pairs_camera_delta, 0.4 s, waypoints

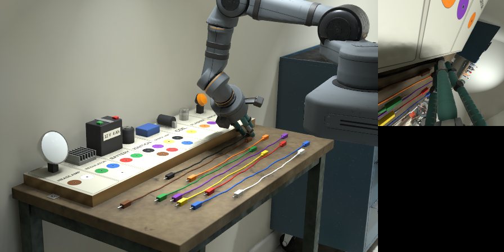R 187 12 1888, 40 46 79, -54 -57 61, 23. Base. Camera 585, 1 -96 -29

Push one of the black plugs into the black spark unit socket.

position x=+0 y=+2 z=+3 rotation rx=+0.3 ry=-0.1 rz=+0.4 grip=-23 | base forward=+0 left=+0 turn_left=+0.0
